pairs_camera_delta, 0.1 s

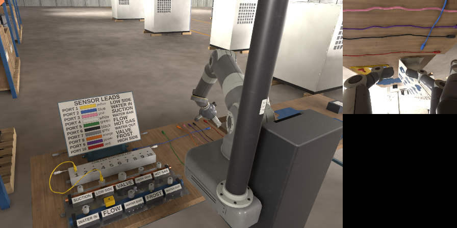R 283 53 1603, 44 56 70, -46 -52 72, 26, tips 0 -26 158, 30 125 157, 0 24 160, -30 124 157. Base. Camera 898, 3 -89 -45

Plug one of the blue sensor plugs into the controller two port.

position x=-1 y=+0 z=+3 rotation rx=-0.1 ry=+0.0 rz=-0.1 grip=-1 thumb thumb_x=+0 thumb_y=-1 thumb_z=+1 index index_x=+0 index_y=+0 index_z=+0 middle middle_x=+0 middle_y=+0 middle_z=+0 ring ring_x=+0 ring_y=+0 ring_z=+0 | base forward=+33 left=+0 turn_left=+0.0
